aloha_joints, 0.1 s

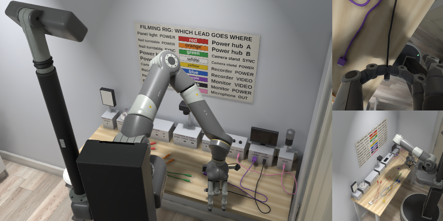R joints 6 64 -48 127 -81 -51 -116, 286 -286 56, -5 8 -100, -98 -19 3, 0, tips 0 -13 158, 30 99 174, 0 8 160, -30 100 173. Torso joints 857. Base. Camera -809 -318 1312, 79 17 -59, 16 -99 -6
[0.113, 1.126, -0.831, 2.220, -1.420, -0.897, -2.033, 0.00, 0.000, -0.013, 0.158, 0.030, 0.099, 0.174, 0.000, 0.008, 0.160, -0.030, 0.100, 0.173, 0.857, 0.000, 0.000, 0.000]

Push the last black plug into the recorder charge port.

[0.092, 1.069, -0.869, 2.218, -1.498, -0.921, -1.844, 0.00, 0.000, -0.004, 0.153, 0.030, 0.097, 0.175, 0.000, -0.006, 0.151, -0.030, 0.097, 0.176, 0.857, 0.000, 0.000, 0.000]
